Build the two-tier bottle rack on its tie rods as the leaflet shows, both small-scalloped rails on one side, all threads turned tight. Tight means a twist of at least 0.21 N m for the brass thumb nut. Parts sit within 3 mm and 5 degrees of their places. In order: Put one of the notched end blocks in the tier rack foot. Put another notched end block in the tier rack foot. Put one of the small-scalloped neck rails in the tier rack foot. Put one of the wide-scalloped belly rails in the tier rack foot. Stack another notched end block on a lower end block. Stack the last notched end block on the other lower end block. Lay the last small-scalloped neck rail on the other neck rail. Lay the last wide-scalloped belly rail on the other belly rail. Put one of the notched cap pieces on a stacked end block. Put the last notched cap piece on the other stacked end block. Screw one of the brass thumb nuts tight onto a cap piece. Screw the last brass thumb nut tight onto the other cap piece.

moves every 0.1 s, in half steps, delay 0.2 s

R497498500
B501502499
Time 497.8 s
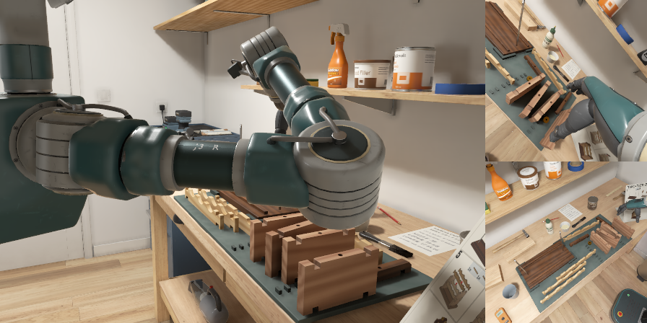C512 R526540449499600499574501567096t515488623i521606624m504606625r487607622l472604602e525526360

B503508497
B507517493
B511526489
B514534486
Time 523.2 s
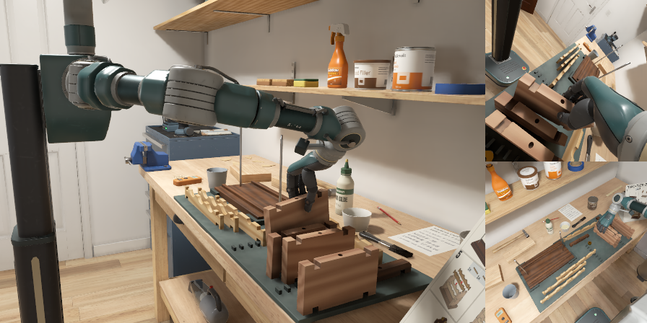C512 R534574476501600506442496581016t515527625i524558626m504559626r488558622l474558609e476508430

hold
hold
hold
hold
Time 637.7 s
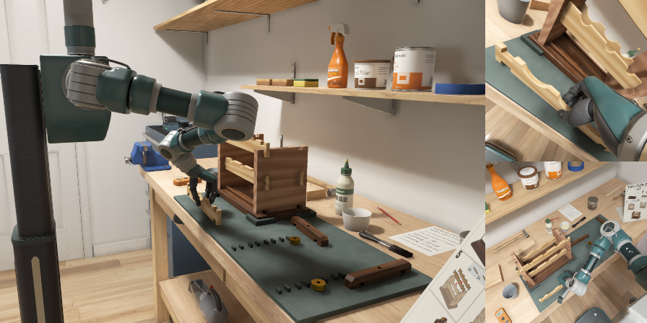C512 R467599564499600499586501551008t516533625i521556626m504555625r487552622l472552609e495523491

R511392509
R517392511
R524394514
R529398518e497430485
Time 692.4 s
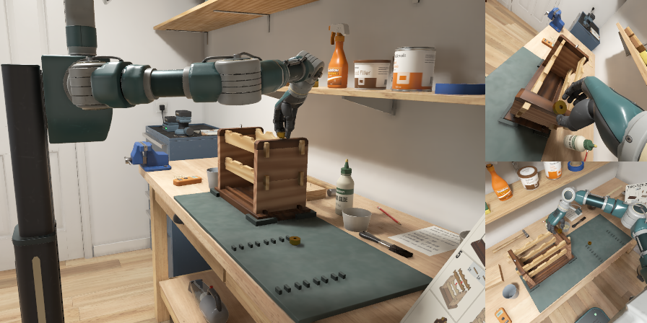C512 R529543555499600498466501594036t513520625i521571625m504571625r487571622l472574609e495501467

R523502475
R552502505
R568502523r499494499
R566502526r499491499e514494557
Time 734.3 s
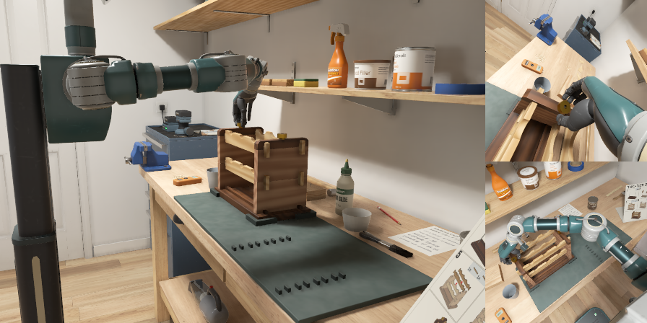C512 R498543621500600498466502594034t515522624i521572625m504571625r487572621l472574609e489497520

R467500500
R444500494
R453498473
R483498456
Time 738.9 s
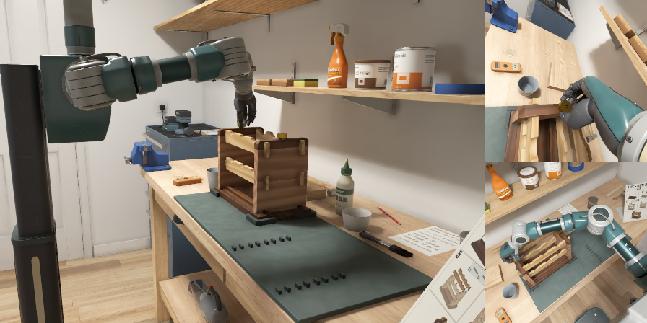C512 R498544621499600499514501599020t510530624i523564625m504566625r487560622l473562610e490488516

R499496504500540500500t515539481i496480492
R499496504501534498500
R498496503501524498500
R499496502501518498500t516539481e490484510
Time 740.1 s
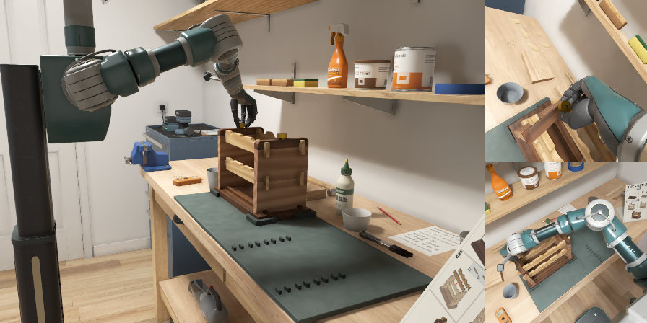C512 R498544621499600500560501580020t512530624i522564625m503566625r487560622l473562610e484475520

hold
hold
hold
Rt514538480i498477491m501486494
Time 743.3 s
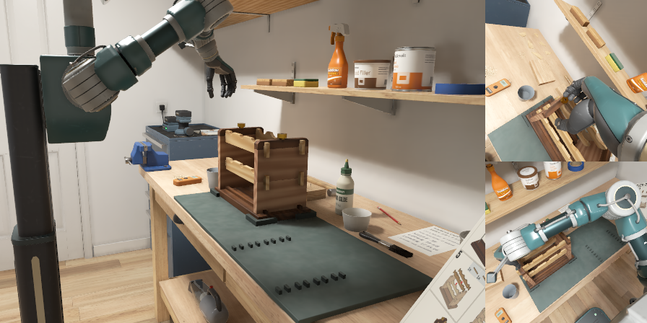C512 R477515612499600500561501579050t515514624i521579626m504579626r487580622l473582609e477457511

R490508497499500502500
R494508501
hold
R497500500
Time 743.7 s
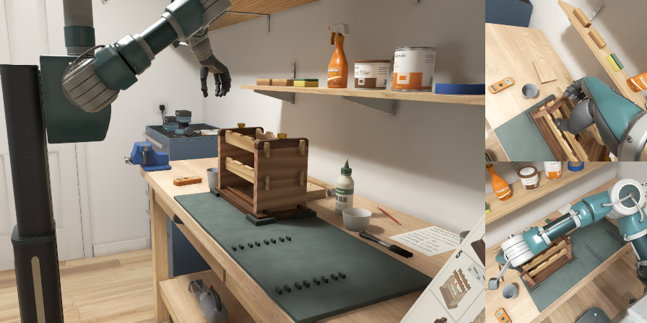C512 R473515610499600499561501579050t515514624i521579626m504579626r487580622l473582609e476455509

hold
hold
hold
hold
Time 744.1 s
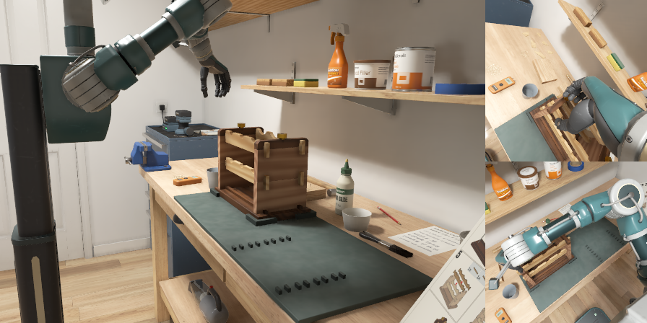C512 R473516610499600499561501579050t515514624i521579626m504579626r487580622l473582609e476455510

hold
hold
hold
hold
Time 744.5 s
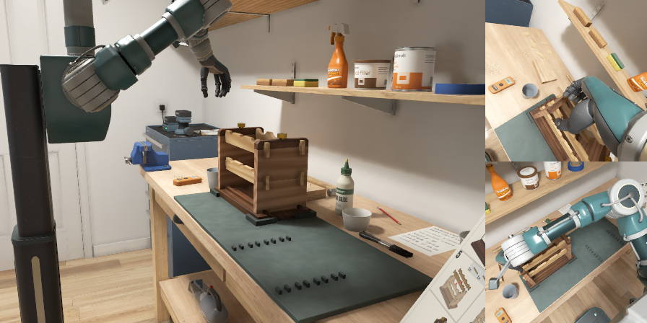C512 R473516610499600499561501579050t515514624i521579626m504579626r487580622l473582609e476455510

done
